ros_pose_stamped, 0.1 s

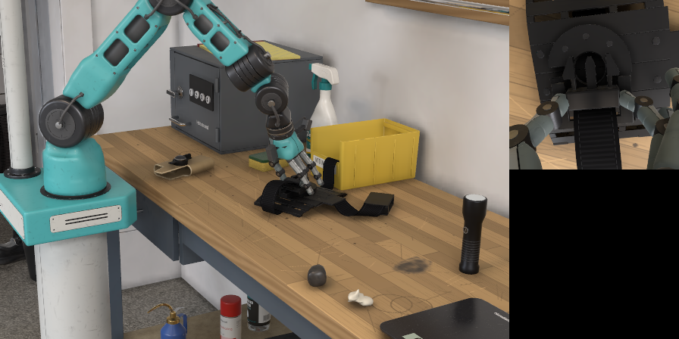R 449 -271 61, 32 10 -94, 32 -95 1, 40, tips 0 -29 121, 19 65 122, 0 26 123, -19 65 122. Camera -537 -1848 667, 47 83 -30, 87 -49 1
pose: {position: {x: 0.4488, y: -0.2710, z: 0.0606}, orientation: {x: -0.972, y: -0.162, z: -0.169, w: 0.024}}
gripper: {position: 0.0401}
thumb: {thumb_x: 0.0000, thumb_y: -0.0288, thumb_z: 0.1213}
index: {index_x: 0.0193, index_y: 0.0647, index_z: 0.1220}
middle: {middle_x: 0.0000, middle_y: 0.0261, middle_z: 0.1232}
ring: {ring_x: -0.0193, ring_y: 0.0653, ring_z: 0.1217}

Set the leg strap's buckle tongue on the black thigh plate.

pose: {position: {x: 0.4487, y: -0.2709, z: 0.0604}, orientation: {x: -0.972, y: -0.162, z: -0.169, w: 0.024}}
gripper: {position: 0.0402}
thumb: {thumb_x: 0.0000, thumb_y: -0.0295, thumb_z: 0.1211}
index: {index_x: 0.0193, index_y: 0.0648, index_z: 0.1219}
middle: {middle_x: 0.0000, middle_y: 0.0261, middle_z: 0.1222}
ring: {ring_x: -0.0193, ring_y: 0.0654, ring_z: 0.1216}
